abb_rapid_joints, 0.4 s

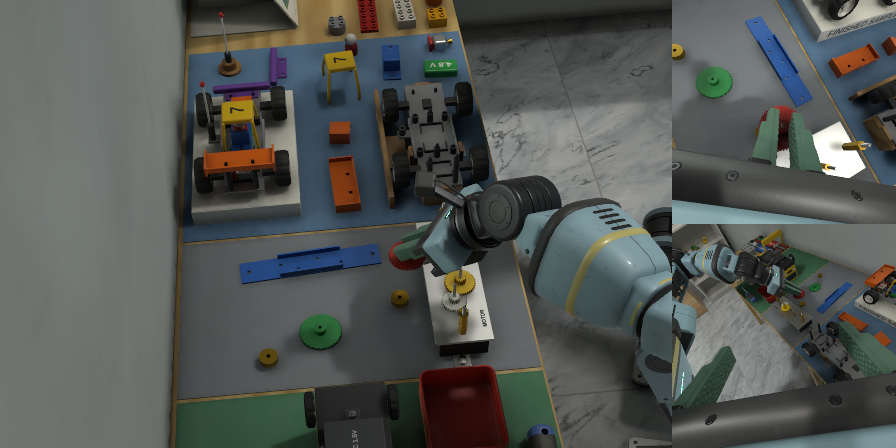R joints 108 30 -30 123 -82 80 16, 409 -38 1157, 15 87 -48, 97 -22 -10, 110. L joints -24 96 49 127 -115 44 35, 517 355 885, 65 -21 -73, -31 -95 0, 12. Torso joints 329. Base. Camera 373 1171 1887, 18 -63 -75, -97 -23 -5
T_ROB_R: MoveAbsJ [107.7,30.2,-29.8,122.6,-81.8,80.3,16.2], vmax, fine, tool0;
T_ROB_R: g_MoveTo 110.0;
T_ROB_L: MoveAbsJ [-23.8,95.9,49.4,127.2,-115.1,44.2,35.0], vmax, fine, tool0;
T_ROB_L: g_MoveTo 12.3;
Set_torso [329.1];
Set_base [0.0,0.0,0.0];

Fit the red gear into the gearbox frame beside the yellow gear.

T_ROB_R: MoveAbsJ [107.8,30.2,-29.8,122.6,-81.8,80.3,16.3], vmax, fine, tool0;
T_ROB_L: MoveAbsJ [-21.1,88.7,49.5,137.3,-116.8,50.5,35.3], vmax, fine, tool0;
T_ROB_L: g_MoveTo 0.0;
